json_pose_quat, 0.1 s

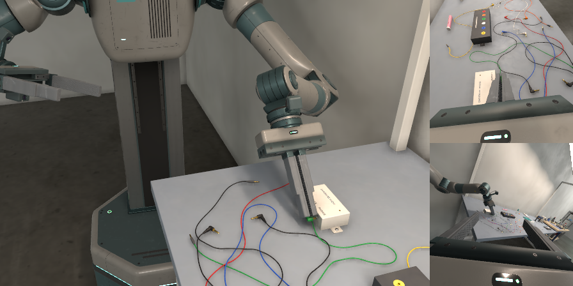R 540 -173 213, 53 85 -7, 81 -48 34, 128. L 785 243 31, 69 5 -72, 9 -100 1, 5. Camera 1389 -67 564, -85 18 -50, 21 98 0
{"right": {"position": [0.540, -0.173, 0.213], "rotation": [0.225, -0.569, -0.459, -0.644], "gripper": 0.128}, "left": {"position": [0.785, 0.243, 0.031], "rotation": [0.012, -0.927, -0.043, -0.373], "gripper": 0.005}}

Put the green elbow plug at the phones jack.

{"right": {"position": [0.540, -0.172, 0.214], "rotation": [0.224, -0.569, -0.460, -0.644]}, "left": {"position": [0.785, 0.244, 0.031], "rotation": [0.018, -0.926, -0.046, -0.374], "gripper": 0.015}}
